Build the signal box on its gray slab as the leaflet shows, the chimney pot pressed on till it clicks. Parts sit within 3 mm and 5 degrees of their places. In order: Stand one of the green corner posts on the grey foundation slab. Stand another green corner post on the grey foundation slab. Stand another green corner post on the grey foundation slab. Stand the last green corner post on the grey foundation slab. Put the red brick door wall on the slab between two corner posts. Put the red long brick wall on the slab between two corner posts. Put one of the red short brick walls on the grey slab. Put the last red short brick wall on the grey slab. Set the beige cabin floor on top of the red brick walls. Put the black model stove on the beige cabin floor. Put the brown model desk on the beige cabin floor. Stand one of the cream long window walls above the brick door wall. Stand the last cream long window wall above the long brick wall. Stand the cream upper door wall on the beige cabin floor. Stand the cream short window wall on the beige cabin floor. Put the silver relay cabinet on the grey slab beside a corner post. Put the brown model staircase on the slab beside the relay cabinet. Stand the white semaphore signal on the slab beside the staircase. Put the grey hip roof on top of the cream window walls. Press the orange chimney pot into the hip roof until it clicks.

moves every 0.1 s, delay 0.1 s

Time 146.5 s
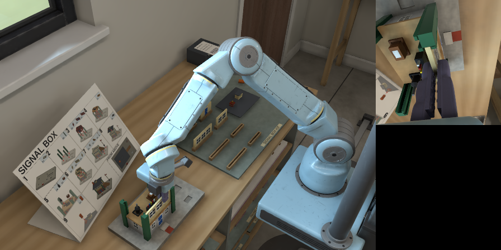C542 R485735426500600501581500441008e537645474

hold
hold
R501499499
hold
R501500499
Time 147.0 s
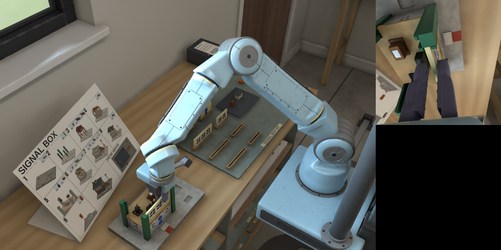C542 R485735426500600501581500441013e537645474

hold
hold
hold
R500498500
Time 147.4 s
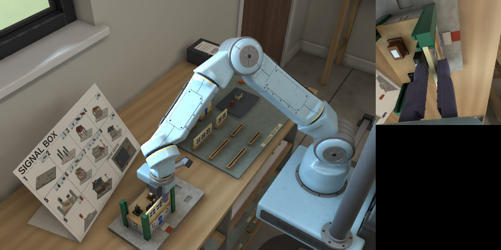C542 R485735426500600501581500441013e537645474

R500491500
R501482502
R504473509e514487509
R507469518
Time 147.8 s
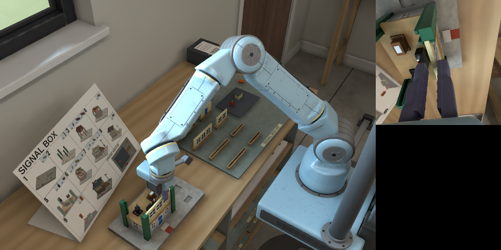C542 R485730426500600501581500441013e541641475

R512480532500501500500
R517496542
R518506547
R518509548
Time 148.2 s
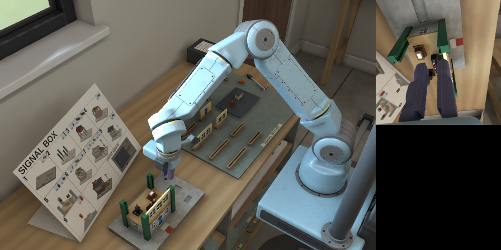C542 R492724441500600501580501440013e551634485

R519511549e521494528
R519511549500501500500
R519511548
R518511547
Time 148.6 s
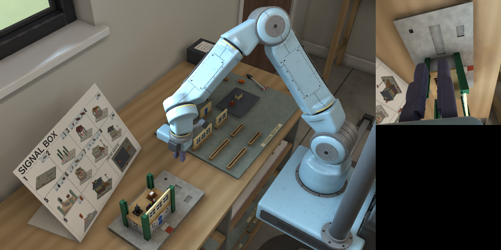C542 R499728460500600501580500440013e559632493

R519511549
R519511548
R519511548500501500500
R518511548e518503524
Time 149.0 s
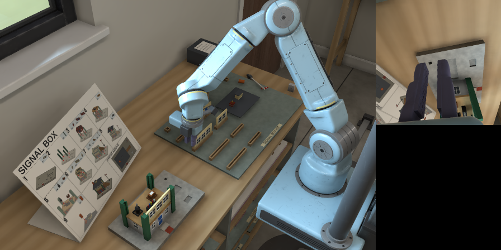C542 R508733481500600500580500440013e568631502

R518511548e518504524
R518511547e518504522
R518511546e517505520
R517512543e515506519
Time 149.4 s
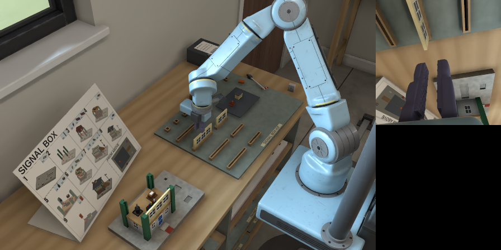C542 R516737501500600500579500439013e576632512

R512514529501501500500e507508515
R506515516e500508511
R502509505e497505505
Re499501501
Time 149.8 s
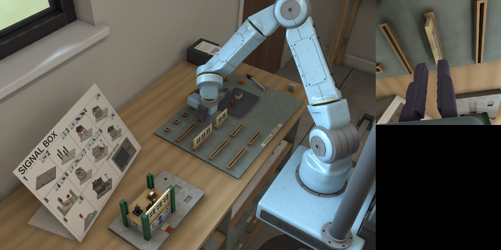C542 R522744515500600500579500438013e580636520

R500500500500500500500
R500500500
hold
hold
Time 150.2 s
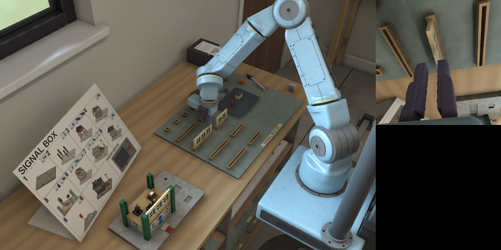C542 R522744515500600500579500438013e580636520

hold
R500509500
R500517500
R499520500
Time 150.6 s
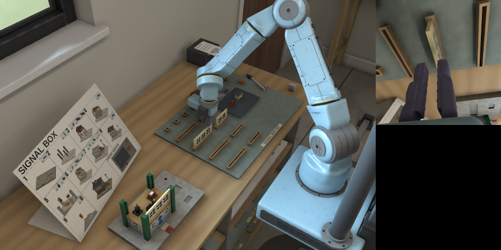C542 R522747515500600500579500438013e578638521

R500519500
R499512501
R498504502
R498500501500500500500
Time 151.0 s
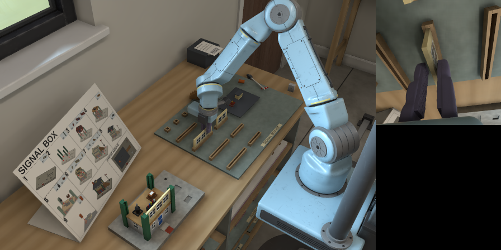C542 R522753515500600500579500438013e574641523

hold
R500499500
R500499500500500500487
hold
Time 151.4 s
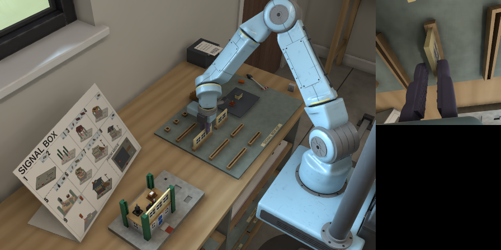C542 R521753515500600500579500438013e574641523

hold
hold
hold
hold
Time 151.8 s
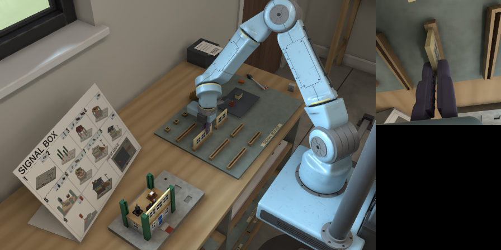C542 R521753515500600500579500438004e574641523

hold
hold
R501492500
R500482500
R499470497
